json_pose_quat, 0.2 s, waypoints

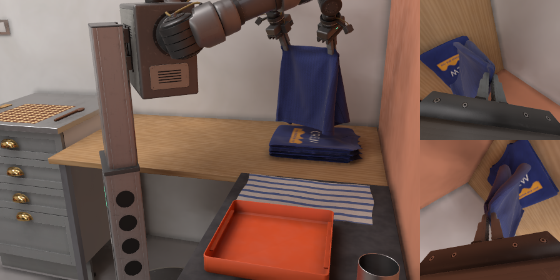R 702 -18 417, 37 40 -84, -81 -31 -50, 7. L 623 186 415, 46 18 -87, 81 31 50, 7. Base. Camera -209 -1381 628, 28 90 -33, 95 -31 -4
{"right": {"position": [0.702, -0.018, 0.417], "rotation": [0.278, -0.806, 0.520, -0.048], "gripper": 0.007}, "left": {"position": [0.623, 0.186, 0.415], "rotation": [0.144, 0.546, 0.797, 0.213], "gripper": 0.007}, "base": [0.000, 0.000, 0.000]}

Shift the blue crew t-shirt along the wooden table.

{"right": {"position": [0.702, -0.017, 0.417], "rotation": [0.277, -0.806, 0.520, -0.049]}, "left": {"position": [0.622, 0.187, 0.415], "rotation": [0.145, 0.546, 0.797, 0.213], "gripper": 0.008}, "base": [0.000, 0.000, -0.076]}
